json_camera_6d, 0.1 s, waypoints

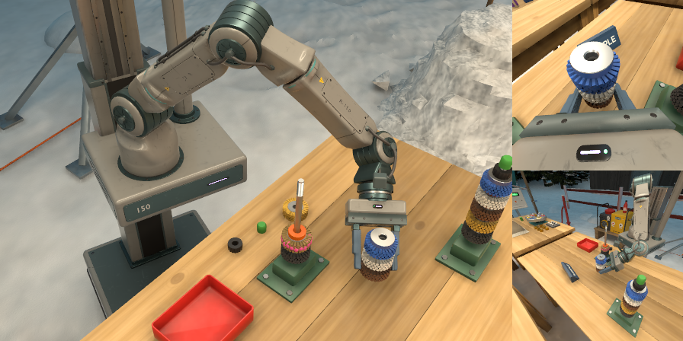R 228 178 1001, -5 97 -22, -100 -4 4, 57. Camera 869, 0 -75 -67
{"arm": {"position": [0.228, 0.178, 1.001], "rotation": [-0.029, -0.226, -0.974, -0.999, -0.038, 0.039], "gripper": 0.057}}

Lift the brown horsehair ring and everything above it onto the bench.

{"arm": {"position": [0.232, 0.212, 1.030], "rotation": [-0.053, -0.226, -0.973, -0.996, -0.055, 0.067], "gripper": 0.052}}
